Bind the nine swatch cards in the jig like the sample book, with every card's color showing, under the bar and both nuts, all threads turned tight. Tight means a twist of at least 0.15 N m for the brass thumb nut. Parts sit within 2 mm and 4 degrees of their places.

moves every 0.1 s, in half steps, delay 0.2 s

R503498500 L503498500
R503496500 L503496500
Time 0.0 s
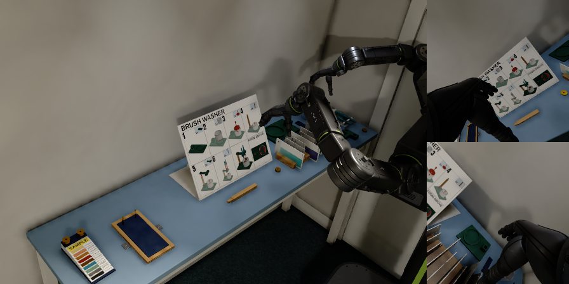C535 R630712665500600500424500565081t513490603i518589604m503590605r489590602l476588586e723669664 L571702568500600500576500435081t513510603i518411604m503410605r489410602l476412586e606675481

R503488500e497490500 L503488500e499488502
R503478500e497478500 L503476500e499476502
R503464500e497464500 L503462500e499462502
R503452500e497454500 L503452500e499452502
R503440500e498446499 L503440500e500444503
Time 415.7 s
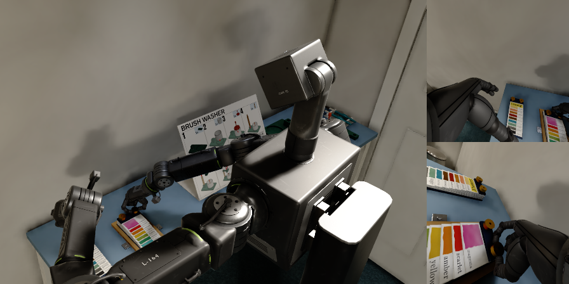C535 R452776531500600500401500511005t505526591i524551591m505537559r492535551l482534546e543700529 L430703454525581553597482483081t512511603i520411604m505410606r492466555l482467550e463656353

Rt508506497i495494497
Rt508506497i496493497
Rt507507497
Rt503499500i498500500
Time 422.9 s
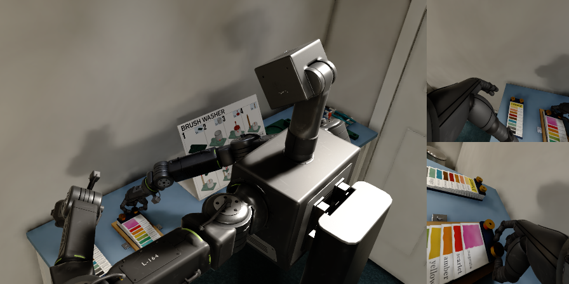C535 R452776531500600500401500511011t503522590i526555592m505537559r492535551l482534546e543700529 L430703454524581553597482483081t512511603i520411604m505410606r492466555l482467550e463656353

Rt507506499i496493498
hold
Rt507505498i495495497
R504500498t508505497
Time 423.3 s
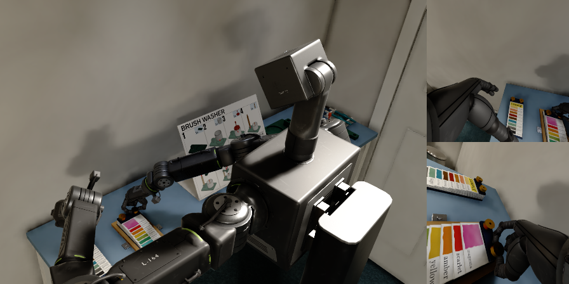C535 R452776531500600500401500511004t504527591i524550591m505537559r492535551l482534546e543700529 L430703454525581553597482483081t512511603i520411604m505410606r492466555l482467550e463656353

Rt508505497i494495496
Rt508506497
Rt508506497i495494497
Rt508506497
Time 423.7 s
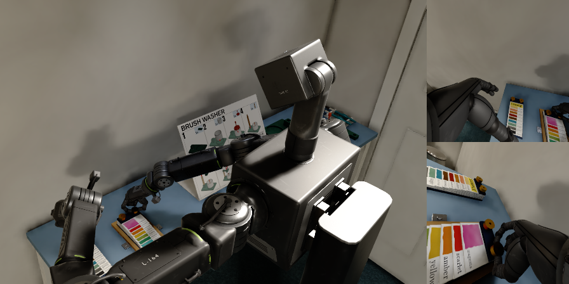C535 R452776531500600500401500511007t508525591i521552592m505537559r492535551l482534546e543700529 L430703454525581553597482483081t512511603i520411604m505410606r492466555l482467550e463656353

hold
Rt503499500i499500500
Rt502497500i499503500
Ri499504500
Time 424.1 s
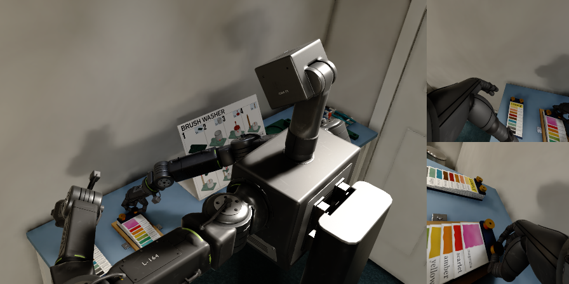C535 R452776531500600500401500511009t514524591i515554592m505537559r492535551l482534546e543700529 L430703454525581553597482483081t512511603i520411604m505410606r492466555l482467550e463656353

Rt498498499i502503499
Rt492499500i507501500
Rt488501500i511497500
Rt488503500i510496500
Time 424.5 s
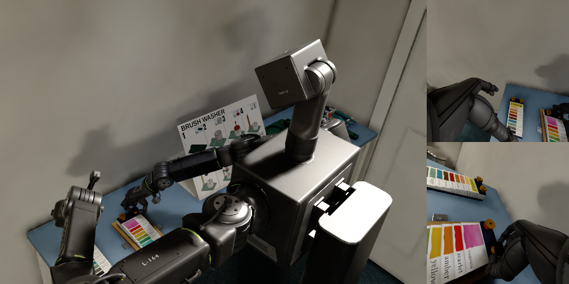C535 R452776531500600500401500511014t515521591i514558592m505537559r492535551l482534546e543700529 L430703454525581553597482483081t512511603i520411604m505410606r492466555l482467550e463656353

Rt494505499i505494499
Rt500507499i499493499
Rt505509498i495491497
Rt507507499i495492498
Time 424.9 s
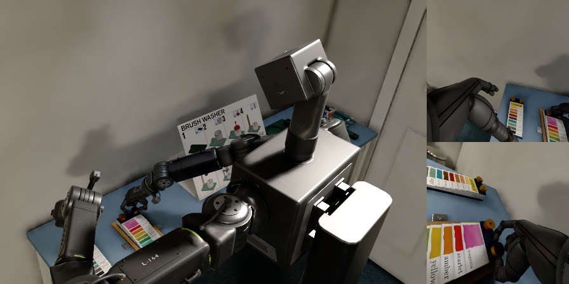C535 R452776531500600500401500511011t503522591i525555592m505537559r492535551l482534546e543700529 L430703454524581553597482483081t512511603i520411604m505410606r492466555l482467550e463656353

hold
Rt507505498i497494497
Rt507505498i496495497
Rt508505497i495495496
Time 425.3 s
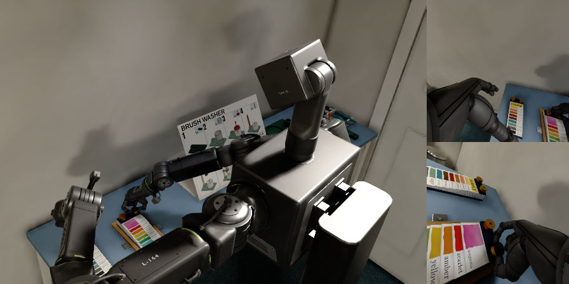C535 R452776531500600500401500511005t505526591i524550592m505537559r492535551l482534546e543700529 L430703454524581553597482483081t512511603i520411604m505410606r492466555l482467550e463656353

Rt508506497i494495496
Rt509506497i495494497
Ri496493497
Rt507507497
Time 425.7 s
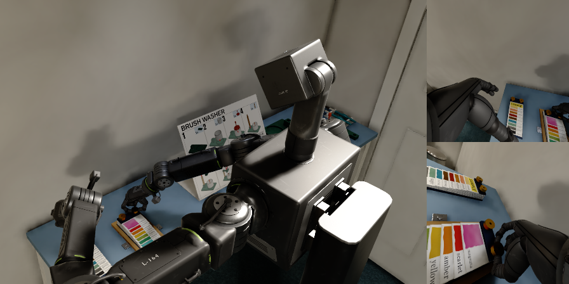C535 R452776531500600500401500511008t509525591i520553592m505537559r492535551l482534546e543700529 L430703454525581553597482483081t512511603i520411604m505410606r492466555l482467550e463656353

Rt503499500i498500500
Rt502498499i499502499
Rt502497499i499504499
Rt500498499i500503499
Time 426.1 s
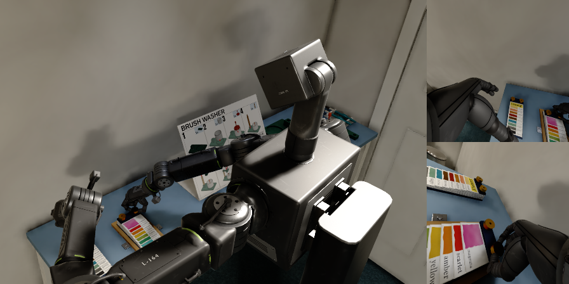C535 R452776531500600500401500511009t514524591i515554592m505537559r492535551l482534546e543700529 L430703454525581553597482483081t512511603i520411604m505410606r492466555l482467550e463656353

Rt495499500i505502500
Rt489501500i510499500
Rt487502500i512496500
Rt491504500i507495500
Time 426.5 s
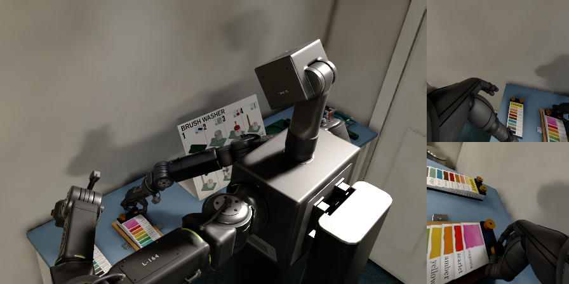C535 R452776531500600500401500511014t514521590i515558591m505537559r492535551l482534546e543700529 L430703454524581553597482483081t512511603i520411604m505410606r492466555l482467550e463656353

Rt497506500i501493500
Rt504509499i497491498
Rt506509498i495491497
Rt507506498
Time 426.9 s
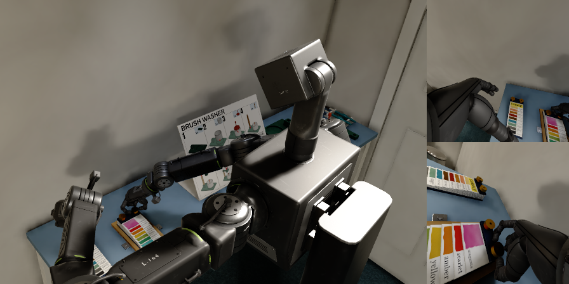C535 R452776531500600500401500511008t502524591i526553592m505537559r492535551l482534546e543700529 L430703454525581553597482483081t512511603i520411604m505410606r492466555l482467550e463656353

R503498500
Rt507505498i495495497
Rt508505498
Rt508505498i494495497
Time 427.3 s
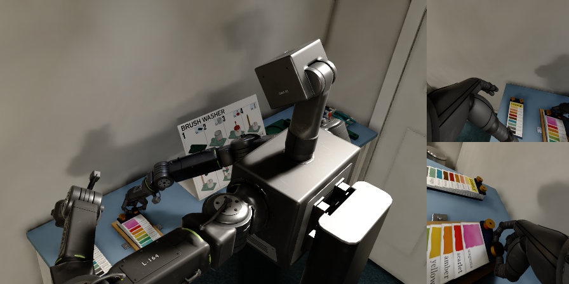C535 R452776531500600500401500511004t504527591i524550592m505537559r492535551l482534546e543700529 L430703454525581553597482483081t512511603i520411604m505410606r492466555l482467550e463656353

Rt509506497i495495497
Rt508506497i495494497
Rt507507497
Rt506507497
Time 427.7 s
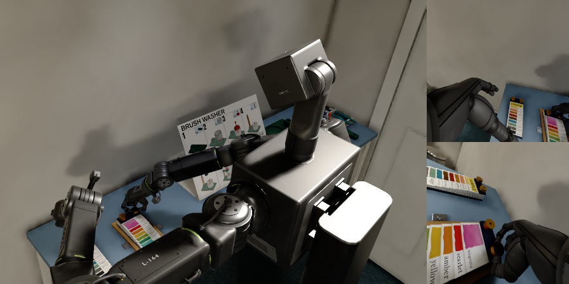C535 R452776531500600500401500511008t510524592i519553592m505537559r492535551l482534546e543700529 L430703454524581553597482483081t512511603i520411604m505410606r492466555l482467550e463656353

Rt503499499i499501500
Rt502497499i499504500
hold
Rt497498500i503503500
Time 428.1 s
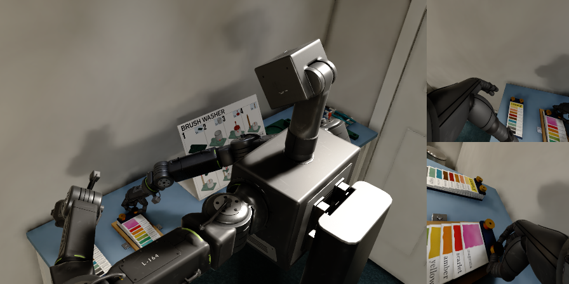C535 R452776531500600500401500511010t515523591i515554592m505537559r492535551l482534546e543700529 L430703454525581553597482483081t512511603i520411604m505410606r492466555l482467550e463656353

Rt491500500i508500499
Rt487502500i512497499
Rt488503500i509496500
Rt495505500i504494500
